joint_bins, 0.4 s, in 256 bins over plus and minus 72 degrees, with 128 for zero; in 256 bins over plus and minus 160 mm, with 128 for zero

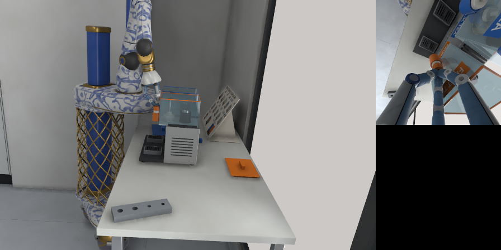R joints 10 10 -33 132 30 39 -96, 352 -178 998, 21 12 -97, 84 48 24, 0, tips 0 -8 147, 6 4 147, -7 4 147. Torso joints 582. Base. Camera 1074 -1298 1349, -41 85 -32, 88 46 9

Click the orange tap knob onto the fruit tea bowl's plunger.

129 131 129 129 132 126 124 0 128 129 128 127 127 127 129 127 127 127 128 128 128
